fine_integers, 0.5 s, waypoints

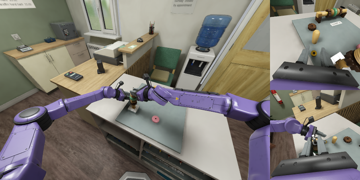R 542 39 212, 60 63 -50, 72 -69 0, 20. L 638 72 66, 42 -70 -57, -86 -51 0, 39. Base. Camera 133 5 607, 73 5 -68, 6 -100 0
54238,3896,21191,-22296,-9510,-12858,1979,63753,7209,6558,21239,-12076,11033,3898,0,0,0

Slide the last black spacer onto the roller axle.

54233,3885,21050,-22310,-9478,-12791,3579,63747,7209,6555,21237,-12076,11033,3897,3,0,4
